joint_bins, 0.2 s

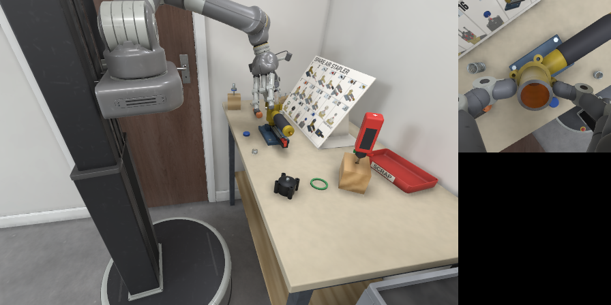R joints -85 73 -80 123 61 63 82, 530 121 979, 24 -22 -95, -68 -73 -1, 45, tips 0 -35 157, 30 113 166, 0 34 160, -30 111 168. Torso joints 860. Base. Camera 121 -681 1295, 22 81 -54, 96 -27 -1

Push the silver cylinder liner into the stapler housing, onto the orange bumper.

132 119 126 128 121 134 123 78 128 128 128 128 131 126 128 128 128 128 134 123 128 128 128 128
